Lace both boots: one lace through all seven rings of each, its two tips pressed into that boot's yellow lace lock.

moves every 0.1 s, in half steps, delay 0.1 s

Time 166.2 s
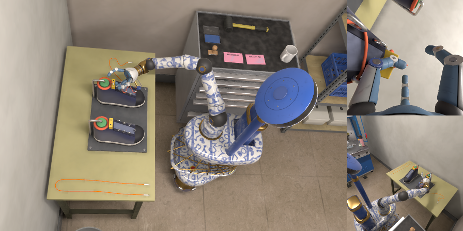C561 R489930519422499438500400501064t500490630i547527646m452527647e612901543

R527464538i489494494m510494495
R520470531t500490501i490494490m510494491
R514476515t500490500i489494488m511494487
R506486503t500492500i490494492m510494490
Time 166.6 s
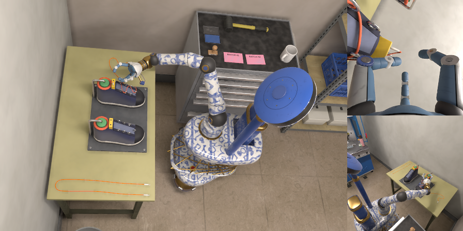C561 R494923526421496438502400504048t500481633i533519641m465520642e617898543

Ri491495496m510495495
Rt500499500i491495499m509495498
Rt500502500m510494499
Rt500503500i495497500m505497500
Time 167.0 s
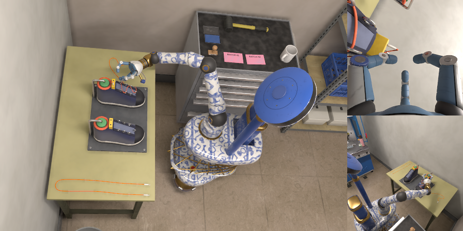C561 R495921526422496437503400503036t500474633i522513633m477513633e617897543

Rt500504500i496497500m504497500
Rt500506500i497498500m502499500
Rt500504500m502499500
Rt500504500
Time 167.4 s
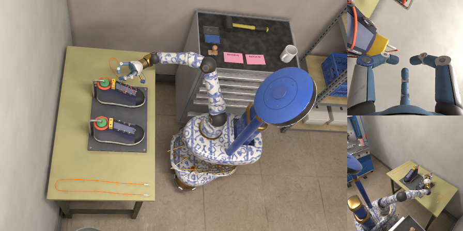C561 R495921526422496437503400503024t500478633i516509633m483509633e617897543

Rt500500499i497498498m503498499
R500492500t500501500i499500500m501500500e500492500
R500478500t500501499i497499498m502499498e500476500
R500462500t500502500i501501500m499501500e500462500
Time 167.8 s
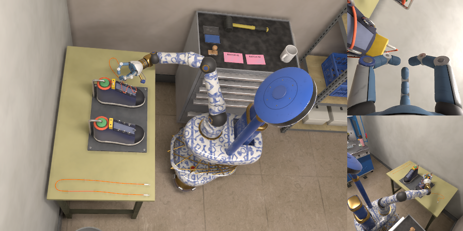C561 R495921526422496437503400503019t500481632i514508632m486508632e617897542

R500454500e501456499
R500452500i502501501e501456499
R501458499e500458500
R500472500e500466503
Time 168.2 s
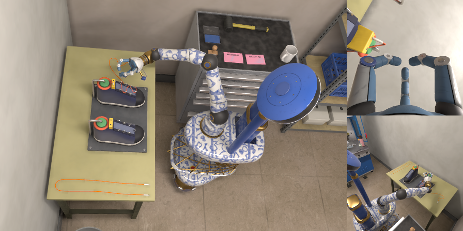C561 R495911526422496437503400503019t500483632i515509632m485509632e617888542

R500488500
hold
hold
hold
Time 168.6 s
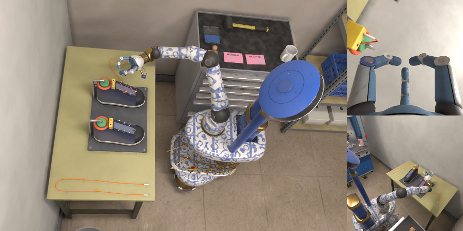C561 R495908526422496437503400503019t500483632i515509632m485509632e617884543

hold
R499502499502502493500
R496504496505502485500
R493504493510504472500
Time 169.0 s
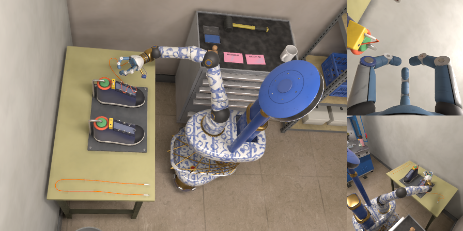C561 R495908526422499438499400502019t500483632i515509632m485509632e617883542

R492508491514506462500
R491508490517510457500
R488510490518514454500
R489512488519516456500
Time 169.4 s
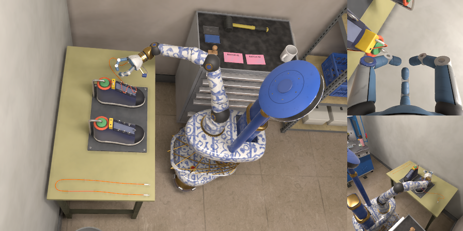C561 R493911524422528444471405492019t500483632i515509632m485509632e616877532

R491512490519516456500
R490512493519518456500
R490514493520522457500
R492516491521524461500
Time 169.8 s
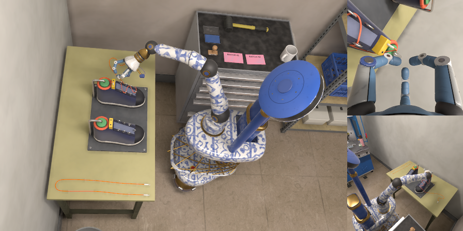C561 R491914523431560459440421486019t500483632i515509632m485509632e611873521

R493516490521524461500
R492516491524524461500
R490518493524526464500
R492518491524528467500
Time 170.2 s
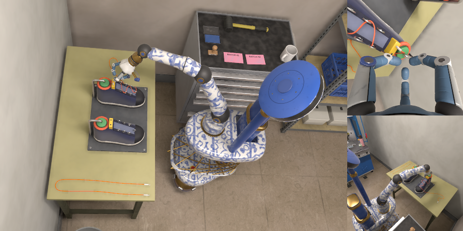C561 R489918521446582482418444487019t500483632i515509632m485509632e602875512

R492516491524526470500
R493514493519520477500
R496512496513512485500
R500506497507506493500
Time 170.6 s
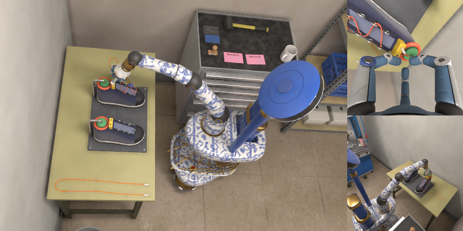C561 R488921520462592504408462495019t500483632i515509632m485509632e591881504

hold
hold
hold
R497506500
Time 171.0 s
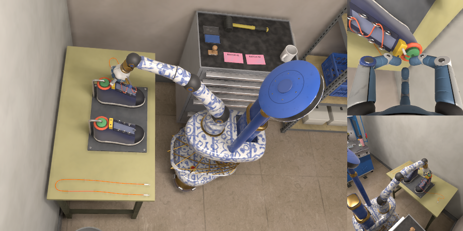C561 R488922520463593507407463496019t500483632i515509632m485509632e589883503

R494514500
R492524497
R492530497497500500500
R493528498
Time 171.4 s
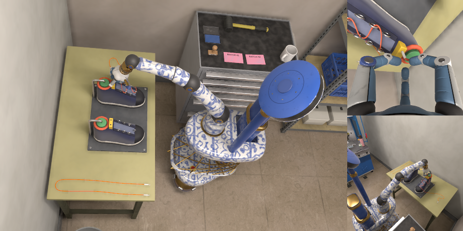C561 R487926520463593506407464496019t500483632i515509632m485509632e589883503

R496524501
R500516500
R500508500
hold
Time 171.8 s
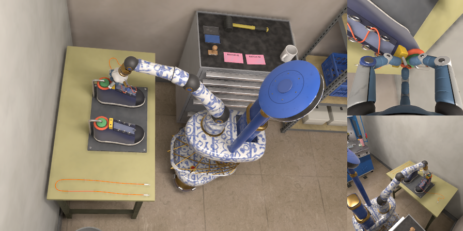C561 R486931520463593505407464496019t500483632i515509632m485509632e588884503

hold
R500500500
hold
Rt500502500i498499500m502499500
Rt500505500i496498500m504498500
hold
Rt500504500i496497500m504498500
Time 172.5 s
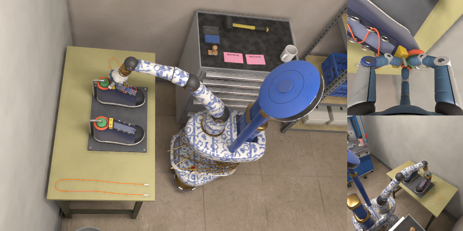C561 R486931520463593505407463496016t500485632i514508632m486508632e588884503

Rt500504500i496497500m504497500
Rt500504500i496497500
Rt500499500i498499500m504497500
Ri500500499m504498500
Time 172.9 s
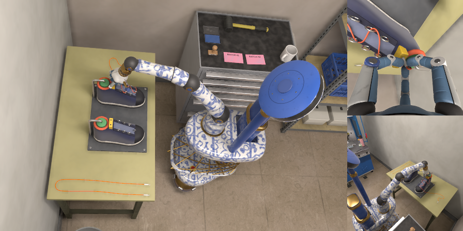C561 R486931520463593505407463496006t500489633i510506633m491506632e588884503

Rm502499500
Rt500507496i491495493m507496494
Rt500514491i482490486m515492486
Rt500519486i476487477m521488477
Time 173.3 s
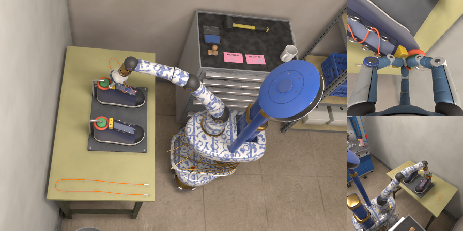C561 R486931520463593505407463496004t500488632i510505632m493504632e588884503

hold
R499498499501500501500i478487478m520489479
hold
R497498500
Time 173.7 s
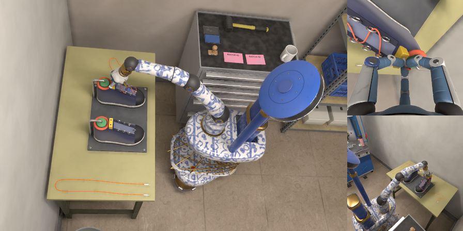C561 R487931520464593506407464496002t500490632i508505632m494503631e589883503

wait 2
R497502500
R497504500
R497510500
R497516500
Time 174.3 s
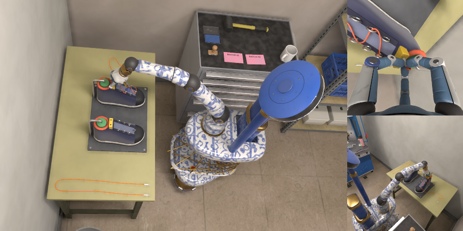C561 R487931520463593506407464496002t500490632i508506632m494503631e589883503

R497520500
R496524498
R494526500
R494526500
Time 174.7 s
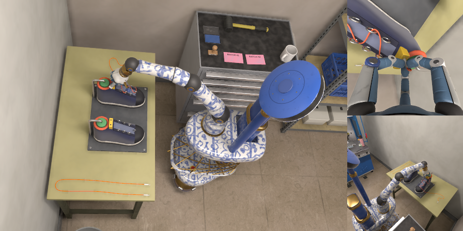C561 R487932520463593506407463496002t500491630i508507632m493504631e589883503

R494526500
hold
Rt500515491
hold
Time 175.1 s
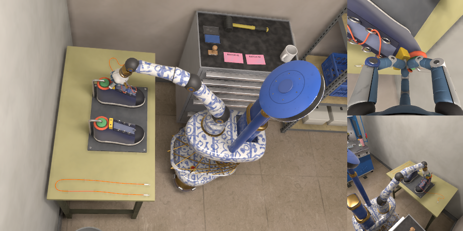C561 R487932520462592506407462496002t500492629i508508632m493504631e589882503

hold
R494526500
R494528500
R494530500
R494532500
hold
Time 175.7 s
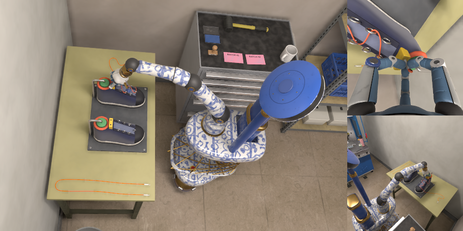C561 R487933520462592506408462496002t500493628i507509632m493504630e590882503

hold
R493520498
R494510500
R494500500
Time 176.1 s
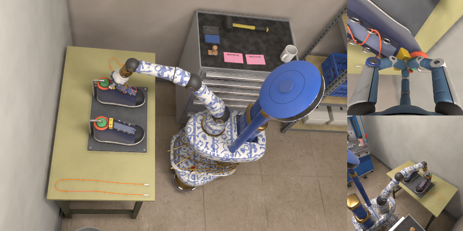C561 R487933520462592506407462496002t500493628i507509632m493505630e590882503

R494492500
R494492500
Rt500516488i478484476m522489478
hold
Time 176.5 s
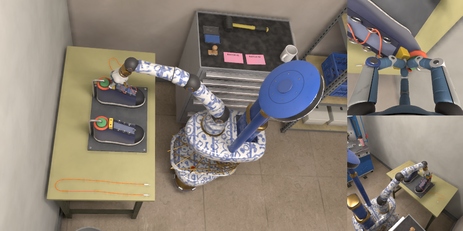C561 R487932520464593506407464496001t500492630i507508633m493502631e589883503

hold
Rt500514490i480485479m520491481
Rt500505496i490491489m510496491
Rt500495501i503498498m497504499
Rt500491502i508501500m492507501
Rt500491502i508503499m491508501
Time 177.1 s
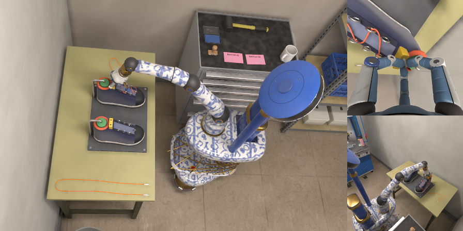C561 R486932520463593506407464496005t500489631i509506632m491503631e589883503

Rt500494502i507503501
Rt500498501i503501501m497502501
Rt500501500
Ri499500500
Rm501499500
R501498499
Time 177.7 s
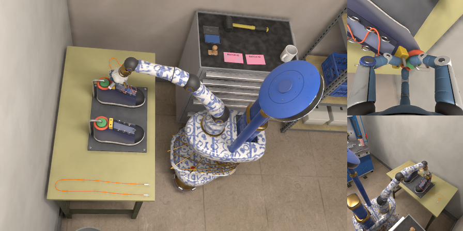C561 R486931520463593506407463496020t500482633i516509633m484509633e589883503

R500492500
R500484500
R501476501
R506470500
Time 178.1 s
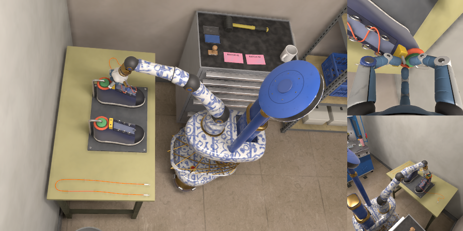C561 R486929520463593506407463496019t500483633i515509633m485509633e588883503

R507468502
R508474500
R506482500
R506490500
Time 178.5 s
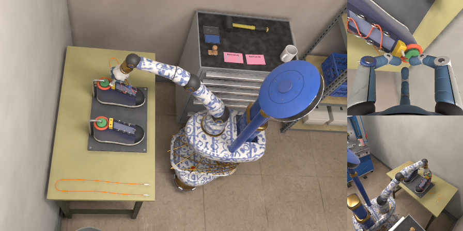C561 R488923520463593506407463496019t500483633i515509633m485509633e589883503

hold
hold
hold
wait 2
R504500516
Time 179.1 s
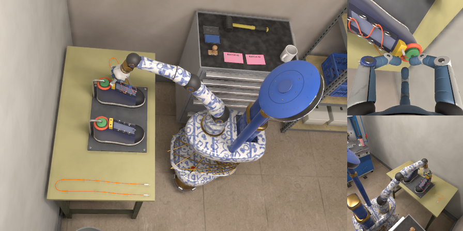C561 R488922520463593506407463496019t500483633i515509633m485509633e589883503

R508500536499498499500
R514500566497496497500
R520500590499494496500
R525500607499494496500
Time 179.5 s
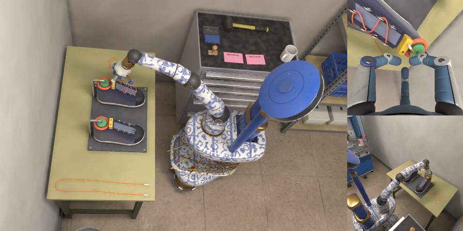C561 R490922528464593505407464495019t500483633i515509633m485509633e589884507

R526504612497494494500
R528516607497494494500
R530534600499492496500
R527554592499492496500
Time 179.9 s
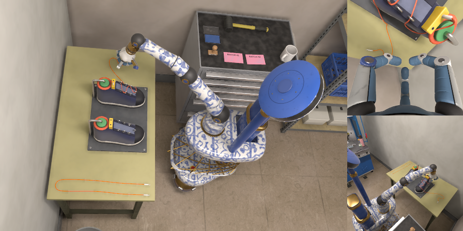C561 R496924551467595501406468491019t500483633i515509633m485509633e587891519

R520570584499494496500
R518580579499494496500
R522584577499494496500
R525588575499494496500
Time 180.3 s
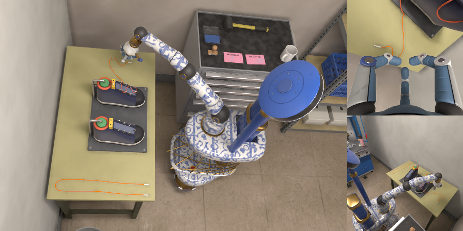C561 R501938570470596498405471486019t500483633i515509633m485509633e587898530

R527588571499494496500
R526586561497494497500
R519584550497494497500
R508578536
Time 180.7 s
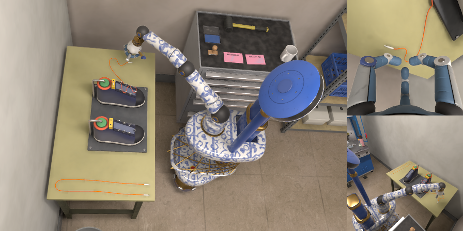C561 R507958585474596495405473482019t500483633i515509633m485509633e588907540

R499570523
R492548515
R488530514
R490514507
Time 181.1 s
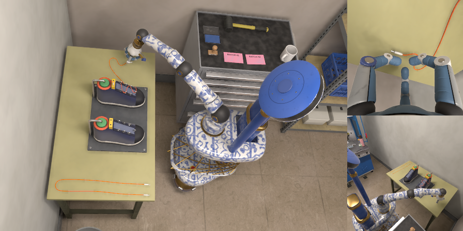C561 R507973591474596494406474480019t500483633i515509633m485509633e586916544

hold
R500498500
hold
Rt500505504
Rt500512504
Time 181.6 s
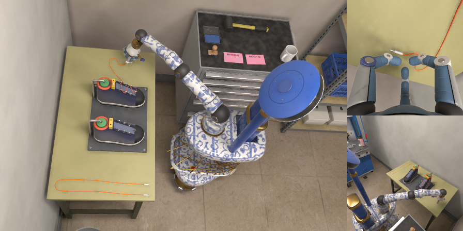C561 R506974592474596494405474480019t500483633i515509633m485509633e584921545

Rt500517496
Rt500522487
Rt500521485
Rt500519483
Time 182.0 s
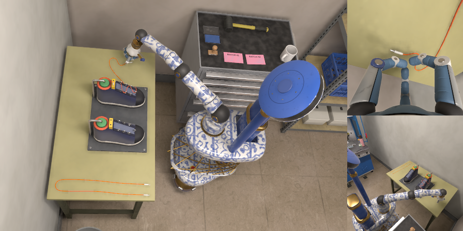C561 R506974592474596494406474480007t500500630i515509633m485509633e584921545

Rt500517481
Rt500515481
hold
hold
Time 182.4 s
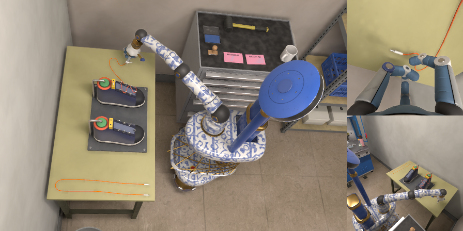C561 R506974592474596494406474480023t500523608i515509633m485509633e584921545

R503506500503500500500
R506516500504500499500
R508524500506500500500
R507530502507500502500t500500501
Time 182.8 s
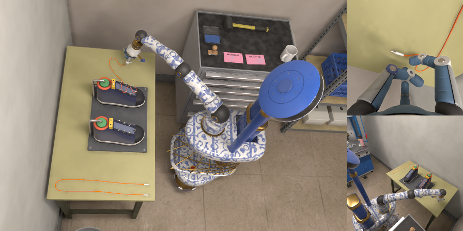C561 R506976593475597496405474480026t500528601i515509633m485509633e585918544

R506528500
R503526500503500500500
R501518501
R500510500t500500498
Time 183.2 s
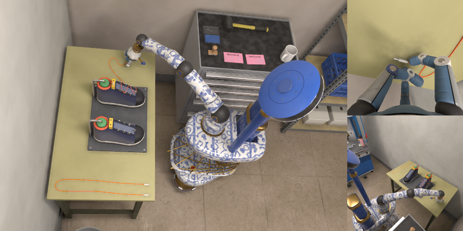C561 R508982593474597499406474479026t500528603i515509633m485509633e587913543

hold
hold
hold
Ri492495502m508496502
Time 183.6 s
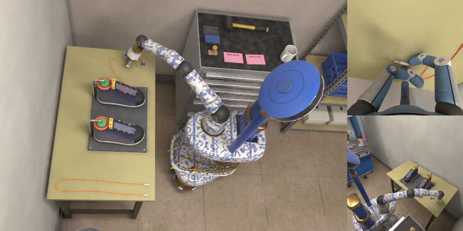C561 R508984593474597499406475479026t500528601i515509633m485509633e587913543

Rt500500501i491495500m509495500
Ri491495500m509495499
Rt500500502i491494498m511494495
Ri490494497m512494494
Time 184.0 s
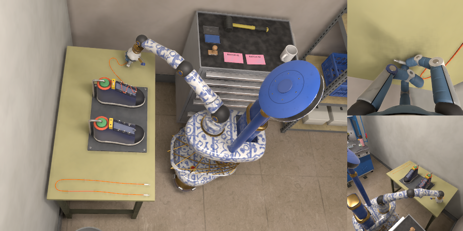C561 R507984593474597499406475479016t500528601i509505634m491504634e587913543

hold
Rt500500498m512497493
Ri491498496
Rm512499492
hold
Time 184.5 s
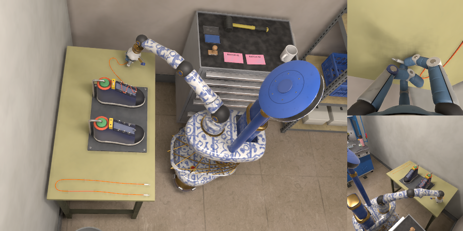C561 R507983593474597499406474479013t500528601i507502635m492501635e587913543

hold
R503498500t500500501
R503488500
R507474493
R515464481501500499500t500500501
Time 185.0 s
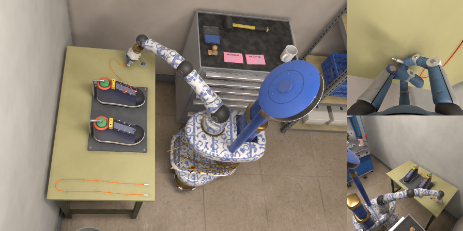C561 R508982593474597499406475479013t500528601i507501635m492501635e587912543

R533466462500498494500
R551474443499498490500t500500499
R565480426499498487500i491501496m510497493
R571486418499498484500
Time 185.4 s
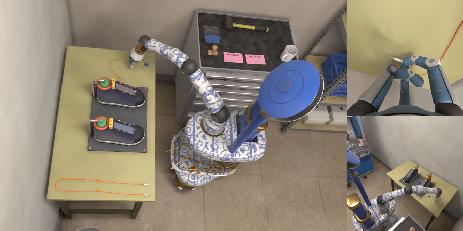C561 R515976585477597499405478478012t500528602i507500635m494502634e592898538

R573490417499500484500m509496494
R571492421498500486500
R560506432496498487500
R542522451498498489500
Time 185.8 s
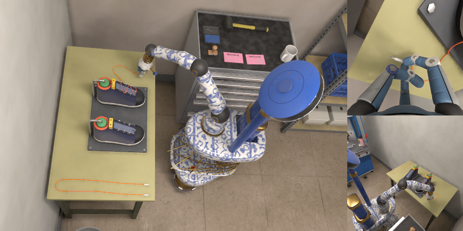C561 R531974567487599499403487478012t500528601i507500635m494502634e601881526

R512532478
R485536498
R471532510
R471522510
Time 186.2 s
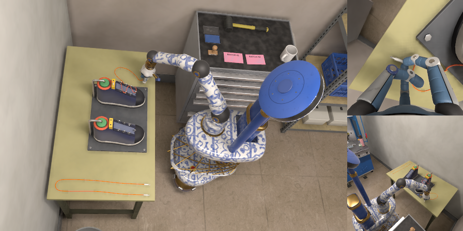C561 R534980561492600498403491478011t500528601i507500635m494502634e601881524

R481512506
R491508502
hold
hold
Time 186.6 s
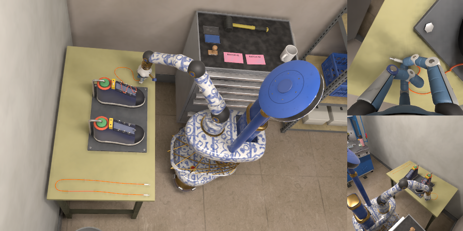C561 R530983563492600498403492478011t500528601i506499635m494501634e597885526

Rt500489516i497502498m503501498
R500502500t500467530i502506497m498504498
Rt500458529i508510497m492508498
R500500500t500468516i511512496m489510497
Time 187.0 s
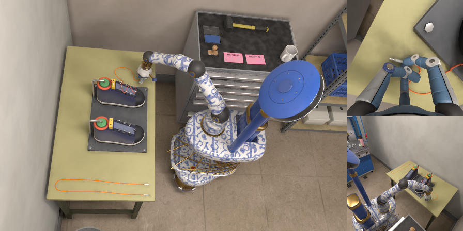C561 R530983563492600498403492478004t500517616i507501634m493502634e597885526

R500492500t500479511i506507499m494507499
R500484500t500488505i503502501m497502500
R493474498t500492503i500499502m500499501
R487468498t500496500
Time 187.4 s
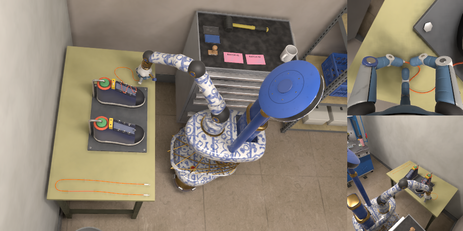C561 R530982563492600498403492478019t500485633i516510632m484510632e597884526

R486474497t500500499
R487484498
R493492498
hold
